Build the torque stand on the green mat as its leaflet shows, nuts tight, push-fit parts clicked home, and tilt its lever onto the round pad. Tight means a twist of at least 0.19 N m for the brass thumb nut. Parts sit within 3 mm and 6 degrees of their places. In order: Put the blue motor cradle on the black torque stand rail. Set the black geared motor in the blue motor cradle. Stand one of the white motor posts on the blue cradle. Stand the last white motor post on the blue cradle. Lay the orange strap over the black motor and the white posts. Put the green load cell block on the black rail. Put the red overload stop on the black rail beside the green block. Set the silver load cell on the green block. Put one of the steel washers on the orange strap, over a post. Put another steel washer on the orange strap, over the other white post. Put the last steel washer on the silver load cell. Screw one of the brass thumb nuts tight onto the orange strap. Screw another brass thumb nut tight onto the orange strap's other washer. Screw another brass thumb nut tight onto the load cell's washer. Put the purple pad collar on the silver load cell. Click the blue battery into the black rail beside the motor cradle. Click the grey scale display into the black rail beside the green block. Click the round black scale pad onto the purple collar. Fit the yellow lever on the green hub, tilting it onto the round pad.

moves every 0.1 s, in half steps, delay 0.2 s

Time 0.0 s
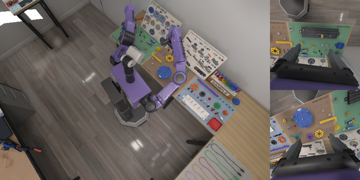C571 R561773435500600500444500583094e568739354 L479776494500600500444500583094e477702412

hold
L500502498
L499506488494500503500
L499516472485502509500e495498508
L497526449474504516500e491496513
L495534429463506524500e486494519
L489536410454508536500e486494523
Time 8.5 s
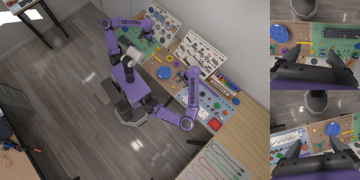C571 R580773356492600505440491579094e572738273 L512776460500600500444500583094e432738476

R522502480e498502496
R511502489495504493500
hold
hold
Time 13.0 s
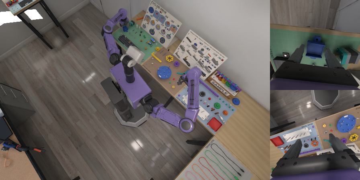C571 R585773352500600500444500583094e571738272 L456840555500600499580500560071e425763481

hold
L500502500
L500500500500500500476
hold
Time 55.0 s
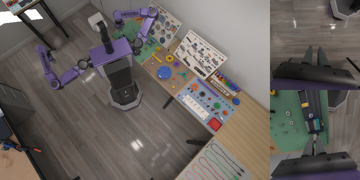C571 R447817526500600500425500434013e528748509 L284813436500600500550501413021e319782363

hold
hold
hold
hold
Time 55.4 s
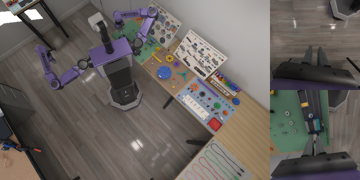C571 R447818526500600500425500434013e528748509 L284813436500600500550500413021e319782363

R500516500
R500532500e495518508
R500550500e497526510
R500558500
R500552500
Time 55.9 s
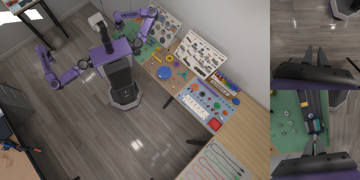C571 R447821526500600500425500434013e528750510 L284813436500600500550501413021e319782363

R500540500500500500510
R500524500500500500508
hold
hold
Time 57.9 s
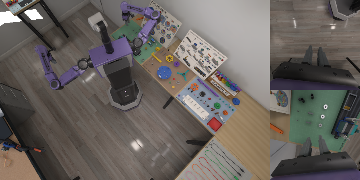C571 R471820556509600496470499405027e534756508 L284813436500600500550501413021e319782363

R584546601501448492500
R584546601501448490500e484530515
R582546603503448490503e478534520
R580546602503448490500
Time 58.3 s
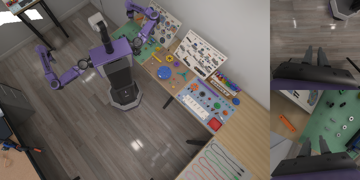C571 R485827572513599499497499400030e532760510 L284813436500600500550501413021e319782363

R579544598503450490500
R568538583505458492500
R552528565505468494500
R532518541504480496500
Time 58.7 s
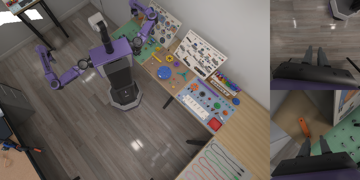C571 R497834587518598503524499403033e527764513 L284813436500600500550501413021e319782363

hold
hold
hold
hold
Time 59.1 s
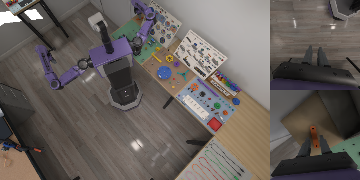C571 R501836592519598506532500405033e526766514 L284813436500600500550501413021e319782363

hold
R500510500
R500520498
R500528498
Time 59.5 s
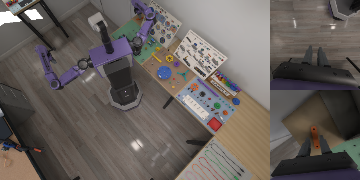C571 R501836592519598507532500405033e526766514 L284813436500600500550500413021e319782363

R500530498
R500524500
R500516500
hold
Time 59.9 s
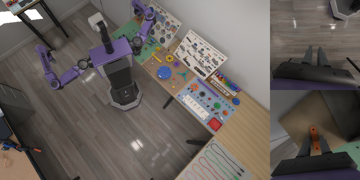C571 R501841592519598506532500405033e525767514 L284813436500600500550500413021e319782363

hold
hold
R500500500500500500477
hold
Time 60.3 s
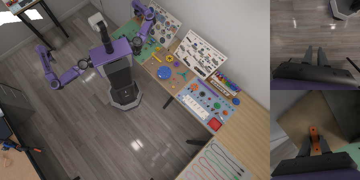C571 R501841592519598507532500405032e525767515 L284813436500600500550500413021e319782363

hold
hold
R500498500
R500492500
R500486500
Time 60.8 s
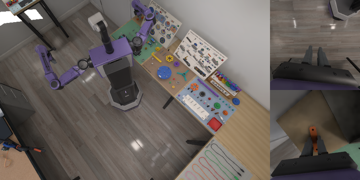C571 R501841592519598507532500405019e525767515 L284813436500600500550500413021e319782363

R500482500
R500480500
R500484500
hold
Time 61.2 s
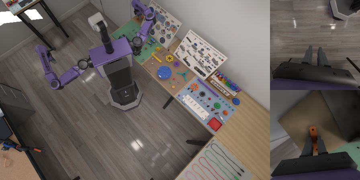C571 R501839592519598507532500405019e525766514 L284813436500600500550500413021e319782363

hold
hold
hold
R497482494500502500500
R490466483500508500500
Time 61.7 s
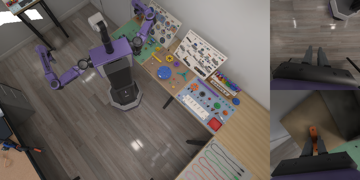C571 R501838592519598507532500405019e525766514 L284813436500600500550500413021e319782363

R474452457500520500500e523484486
R459448430500532500500
R447452410498542500500
R442460400498548500500
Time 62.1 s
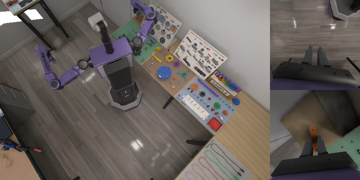C571 R496831585519598505522501402019e529764512 L284813436500600500550500413021e319782363

R438466395498550500500
R439472391498550500500
R437472391498550500500
R437472391496550500500e509482491
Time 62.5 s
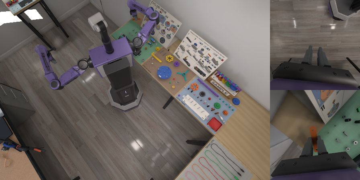C571 R488826571520598501498501400019e533759509 L284813436500600500550500413021e319782363

R437472391496552500500
R435472391498552500500
R435472391498552500500
R435472391498550500500
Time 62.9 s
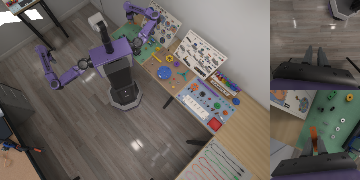C571 R478821554519598495471501404019e534756508 L284813436500600500550500413021e319782363

R435472391498550500500
R436474393498552500500
R436476393498552500500e488472501
R438480397498550500500
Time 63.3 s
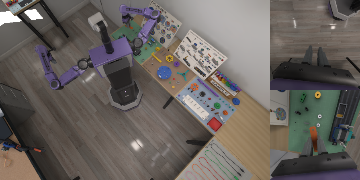C571 R466817535517598490444501417019e533751507 L284813436500600500550500413021e319782363

R448490414498540500500
R460502434498530500500
R476506459
R488506481498510502500
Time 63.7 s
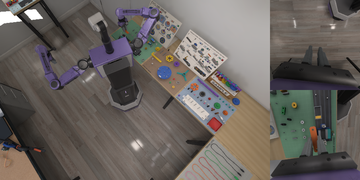C571 R459815523515598486429501430019e530747508 L284813436500600500550500413021e319782363

hold
hold
R500500498
hold
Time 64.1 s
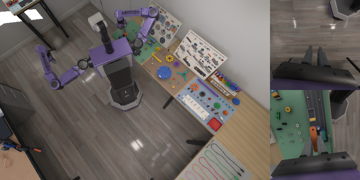C571 R457816521513598485426500433019e530747508 L284813436500600500550500413021e319782363

hold
R496500498
R492502495
R491504493
R489504493
R489504493502502500500
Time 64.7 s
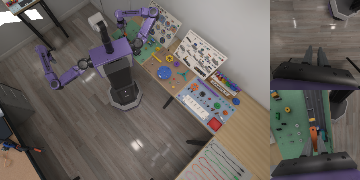C571 R457816520513598485426500433019e529746508 L284813436500600500550501413021e319782363

R489504493
R489504493
R491504493
R494506495
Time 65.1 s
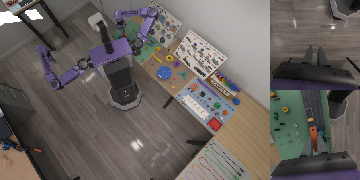C571 R455817519513598485425500434019e528746509 L284813436500600500550500413021e319782363

R496508498
R500510498
R500510500
R500512500
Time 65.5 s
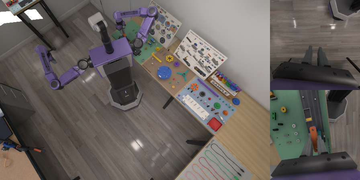C571 R454818518513598485425500434019e527746509 L284813436500600500550500413021e319782363

R500514500
R500514500
R500514500
R500512500
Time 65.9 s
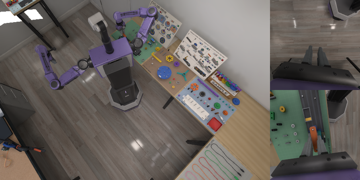C571 R454820518513598485425500434019e527747510 L284813436500600500550500413021e319782363

R500510500
R500510500e498510504
R500510500e500512504
R500514500
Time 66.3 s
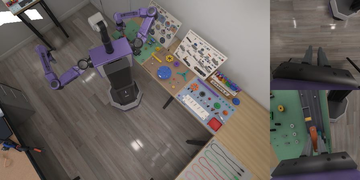C571 R454821518513598485425500434019e526747510 L284813436500600500550501413021e319782363

R500514500
R500510500
R500508500
hold
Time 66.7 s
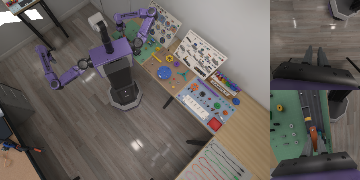C571 R454824518513598485425500434019e527749511 L284813436500600500550500413021e319782363

hold
hold
R500502500500500500510
R500502500500500500508
hold
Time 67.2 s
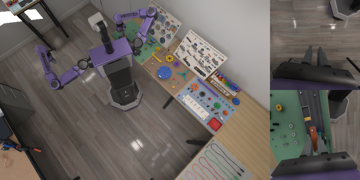C571 R454824518513598485425500434019e526749511 L284813436500600500550501413021e319782363

hold
R502492500
R502478500
R500456500
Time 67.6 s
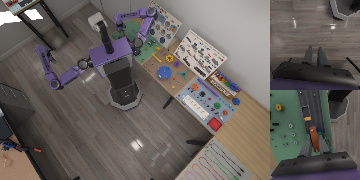C571 R454824518513598485425500434027e526749511 L284813436500600500550500413021e319782363

R500432500
R500422500
R500428500e505474486
R500448498
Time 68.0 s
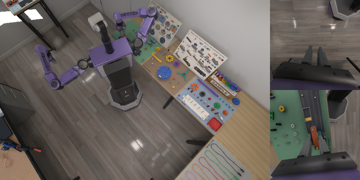C571 R454815518513598486425500434027e527745509 L284813436500600500550500413021e319782363

R500470500
hold
hold
hold
